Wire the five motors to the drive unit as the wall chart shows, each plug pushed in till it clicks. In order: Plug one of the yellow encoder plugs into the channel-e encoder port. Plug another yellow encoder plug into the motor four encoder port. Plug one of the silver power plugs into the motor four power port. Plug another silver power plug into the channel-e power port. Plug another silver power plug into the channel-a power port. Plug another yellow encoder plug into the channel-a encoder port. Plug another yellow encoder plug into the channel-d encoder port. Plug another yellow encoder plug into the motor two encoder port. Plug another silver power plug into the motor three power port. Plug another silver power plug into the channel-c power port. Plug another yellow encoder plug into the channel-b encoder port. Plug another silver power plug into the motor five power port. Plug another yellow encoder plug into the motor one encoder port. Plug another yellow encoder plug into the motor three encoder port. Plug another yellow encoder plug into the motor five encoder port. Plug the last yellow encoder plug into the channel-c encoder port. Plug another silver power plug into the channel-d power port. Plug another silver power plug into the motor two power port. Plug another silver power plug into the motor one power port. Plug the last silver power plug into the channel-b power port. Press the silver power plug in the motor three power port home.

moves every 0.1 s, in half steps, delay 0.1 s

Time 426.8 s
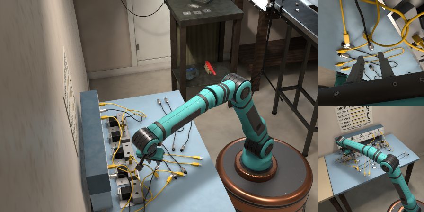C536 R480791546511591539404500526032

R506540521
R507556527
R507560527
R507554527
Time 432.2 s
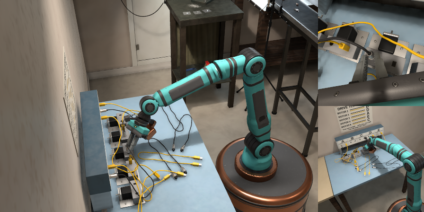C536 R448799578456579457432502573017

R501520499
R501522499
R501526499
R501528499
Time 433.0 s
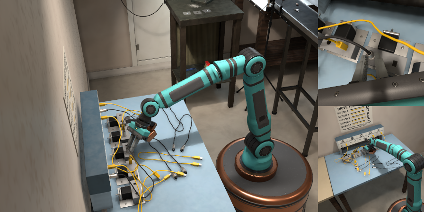C536 R448802578454578457432501574017

hold
hold
hold
hold
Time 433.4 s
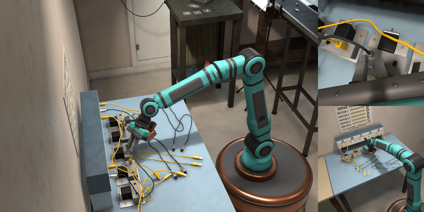C536 R448802578455579458432501574016

hold
R503496500500500500500
hold
hold
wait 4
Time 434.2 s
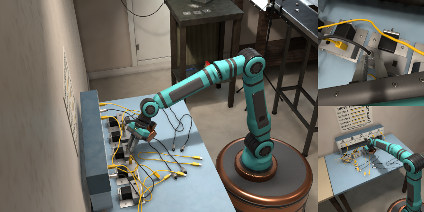C536 R448802578455579458432501574016

hold
R501498501500500500516
hold
R501498501
hold
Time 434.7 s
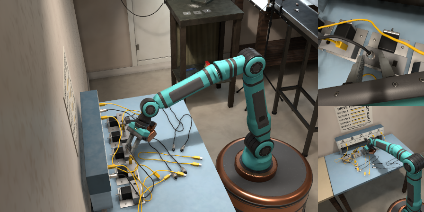C536 R448802578455579458432501574032

R501496501
R506482503
R510466507499498501500
R519442512502488510500
R529426516508476518500
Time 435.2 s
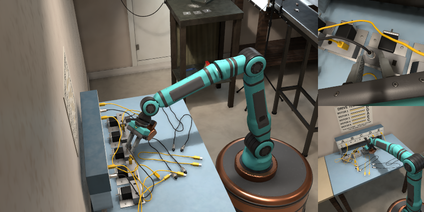C536 R449800579455579458432501573032

R537426516518458525500
R542438512527446530500
R544458504532436530500
R546478495533432531500
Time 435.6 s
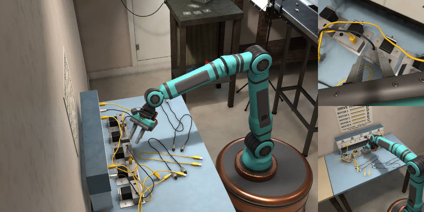C536 R454789581455577455418484555032

R546490491534428529500
R548498488533428527500
R545502489531428527500
R543504489529428528500
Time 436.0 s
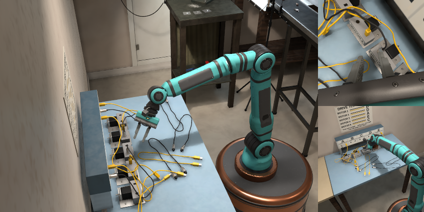C536 R461787580461579452408463514032

R541502490527426529500
R540502489527426529500
R540502490526426530500
R538502490525426530500
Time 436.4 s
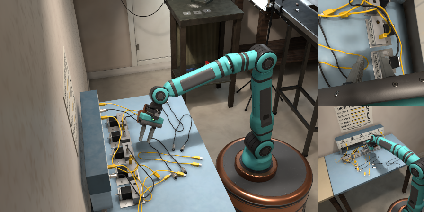C536 R468788578468581450419450471032

R539502491521424531500
R537502490519424530500
R537502489519424531500
R536502489517424531500
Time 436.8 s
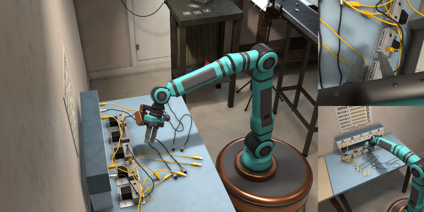C536 R474789576475582448449444435032

R537500490516424530500
R538500491513424531500
R537500490512424532500
R537502492510424533500
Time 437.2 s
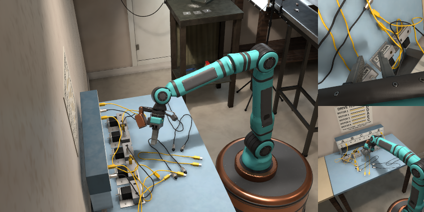C536 R480789574483583447492445417032

R536502491509424532500
R537502492507424533500
R537500491505424532500
R538500491502422533500
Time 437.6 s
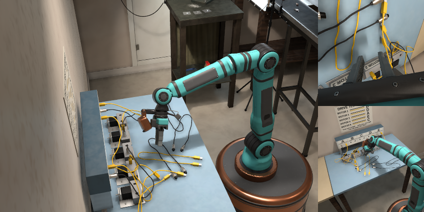C536 R485790573491584446537452420032

R539502492502422533500
R539502491501422533500
R539502490499424533500
R541502490495424532500
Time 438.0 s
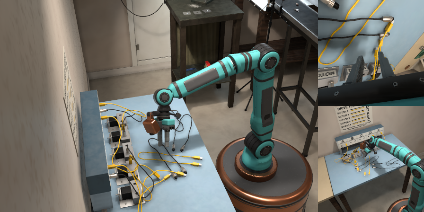C536 R491791571500583445576464445032

R543502489494424532500
R544502490493424532500
R547502488492422532500
R548504487491422531500
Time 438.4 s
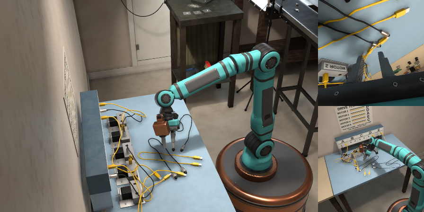C536 R498791569508583444596479484032

R549512485487422530500
R548522482488424526500
R543534479488432521500
R538542478491444512500
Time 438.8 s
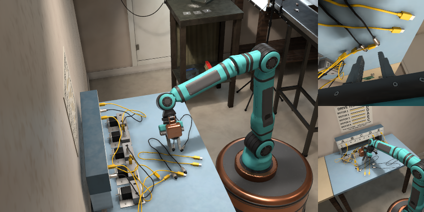C536 R506794566519581445596496527032

R528542480494464504500
R519536486498480499500
R511522492
R506510497
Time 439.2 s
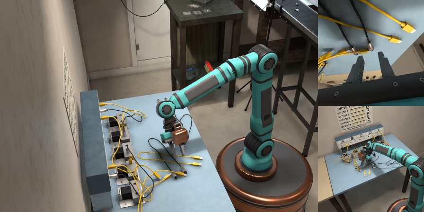C536 R510801563527580447588501547032

hold
hold
hold
R502500501500500500495
R501500503
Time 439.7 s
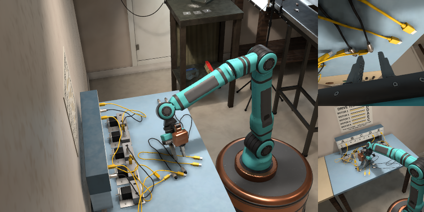C536 R510802563528580447588500547032

R501502503498500499500
R502504501
R503508499
R504510497498500499500
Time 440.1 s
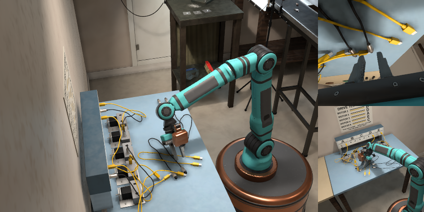C536 R510803563528580447588500547027

R503512495
R504514493498500499500
R508518489
R510524485
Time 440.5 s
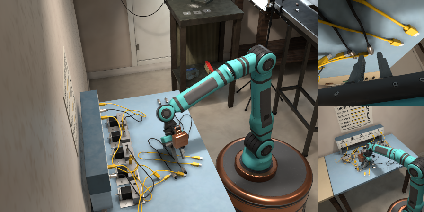C536 R511805562529579446588500547027

R514530478
R515534476
R514534478
R512526482
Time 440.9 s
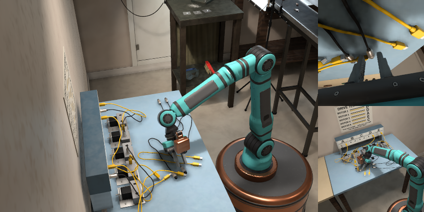C536 R513810558529579446588500547027

R509518487
R506510492500500500473
hold
R503500499
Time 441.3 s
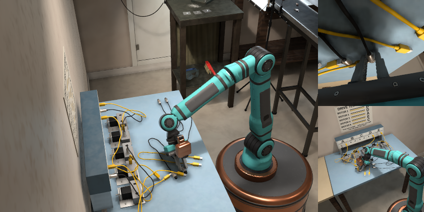C536 R514814556529579446588500547017

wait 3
R500486500498500504500
R497468501497502505500
R489434503499510511500
R477406506504520514500
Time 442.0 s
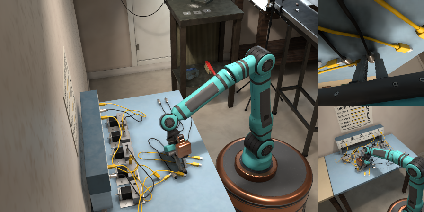C536 R514812556528579446588501547017

R459384510510536516500
R445378513515550516500
R431384518516564513500
R423396520516572510500
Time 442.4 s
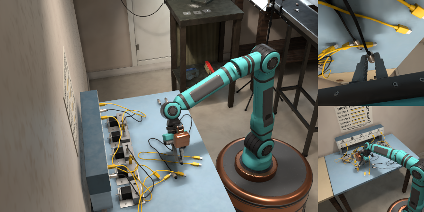C536 R508796557513583446594506533017

R414414522513576507500
R408430525509578505500
R403450527504580506500
R398462529502580506500
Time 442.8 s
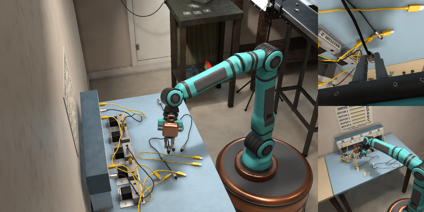C536 R495781560489587453599509493017

R396474529499580504500
R392484531495580506500
R390492532492580506500
R388496534489580509500
